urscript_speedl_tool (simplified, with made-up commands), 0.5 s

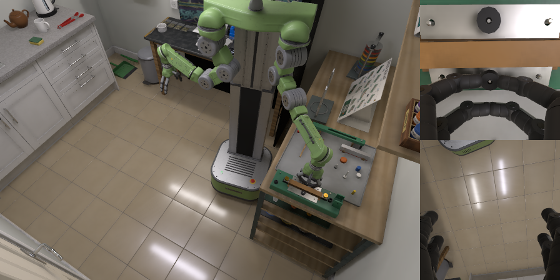R -297 1198 1409, 0 100 0, -61 0 -79, 126, tips 18 -74 147, 18 74 147, -18 74 147, -18 -74 147. L 464 1282 716, 0 100 0, -85 0 53, 14, tips 18 14 131, 18 -16 131, -18 -5 129, -18 5 129. Base. Camera 1341, -3 79 62, 100 4 0

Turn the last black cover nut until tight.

right: speedl(in_tool([0.001, 0.000, 0.000, 0.00, 0.00, 0.00]), a=5)
right: rq_move(0)
right: set_thumb([0.000, 0.000, 0.000])
right: set_index([0.000, 0.000, 0.000])
right: set_middle([0.000, 0.000, 0.000])
right: set_ring([0.000, 0.000, 0.000])
left: speedl(in_tool([0.000, -0.008, -0.001, 0.00, 0.00, 0.47]), a=5)
left: rq_move(255)
left: set_thumb([0.000, 0.000, 0.000])
left: set_index([0.000, 0.002, -0.003])
left: set_middle([0.000, 0.000, 0.000])
left: set_ring([0.000, 0.000, 0.000])
set_base([0.000, 0.000, 0.000])
